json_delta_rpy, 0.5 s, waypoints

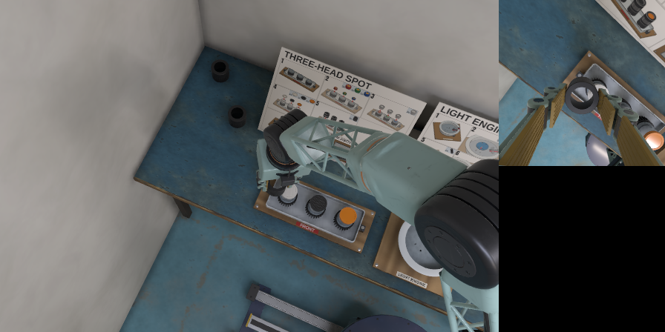R 647 -343 164, 2 0 -100, -85 -53 -2, 57. Base. Camera 571 40 1412, 12 -30 -95, -92 -40 1

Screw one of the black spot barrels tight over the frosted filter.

{"arm": {"position": {"x": -38.5, "y": -10.6, "z": -7.7}, "rotation": {"roll": 0.2, "pitch": 1.4, "yaw": 14.7}, "grip": 0.27}, "base": {"forward": -0.5, "left": 0.0, "turn_left": 0.0}}
